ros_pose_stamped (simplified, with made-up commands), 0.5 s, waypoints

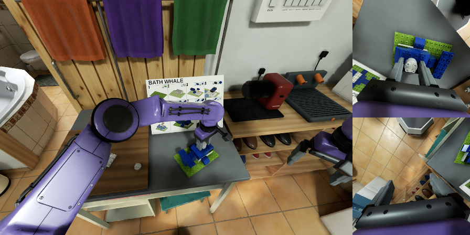R 350 -376 237, 0 0 -100, 50 86 0, 94. L 525 -92 82, 0 0 -100, -65 76 0, 40. Base. Camera 131 6 634, 71 5 -70, 7 -100 0
right_pose: {position: {x: 0.3503, y: -0.3764, z: 0.2370}, orientation: {x: -0.260, y: -0.966, z: 0.001, w: 0.001}}
right_gripper: {position: 0.0940}
left_pose: {position: {x: 0.5248, y: -0.0918, z: 0.0817}, orientation: {x: -0.346, y: 0.938, z: 0.000, w: 0.001}}
left_gripper: {position: 0.0403}
base: {forward: 0.0000, left: 0.0000, turn_left: 0.000}

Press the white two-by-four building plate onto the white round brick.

right_pose: {position: {x: 0.3505, y: -0.3764, z: 0.2370}, orientation: {x: -0.260, y: -0.966, z: 0.001, w: 0.001}}
left_pose: {position: {x: 0.5234, y: -0.0827, z: 0.1135}, orientation: {x: -0.344, y: 0.939, z: 0.001, w: -0.001}}
base: {forward: 0.0001, left: 0.0000, turn_left: 0.000}
